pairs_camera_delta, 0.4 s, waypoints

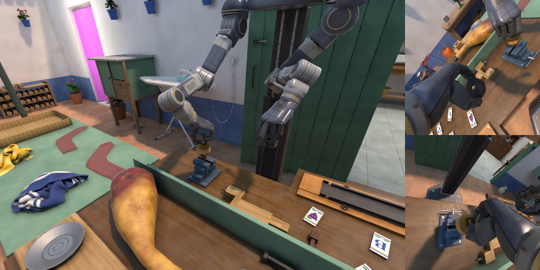R 4 36 762, 4 88 46, 91 -22 34, 6, tips 17 32 107, 18 61 108, 7 44 74, -10 40 66, -22 39 60. L 229 14 645, 4 89 46, 84 -28 47, 52, tips 15 -13 124, 24 -79 125, 6 -80 126, -10 -43 56, -22 -42 51. Base. Camera 555, -4 -88 -46

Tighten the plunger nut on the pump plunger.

R: position x=+0 y=+1 z=+0 rotation rx=+0.4 ry=+7.9 rz=+4.1 grip=-6 thumb thumb_x=+1 thumb_y=+7 thumb_z=-4 index index_x=+2 index_y=-9 index_z=-5 middle middle_x=+0 middle_y=+0 middle_z=-3 ring ring_x=+0 ring_y=+0 ring_z=-3 little little_x=+1 little_y=+1 little_z=-2 | L: position x=+0 y=+0 z=+0 rotation rx=+0.2 ry=-0.1 rz=-0.1 grip=-14 thumb thumb_x=+0 thumb_y=-13 thumb_z=-1 index index_x=-1 index_y=+4 index_z=-1 middle middle_x=+0 middle_y=+5 middle_z=-1 ring ring_x=+0 ring_y=+0 ring_z=+0 little little_x=+0 little_y=+0 little_z=+0 | base forward=+0 left=+0 turn_left=+0.0
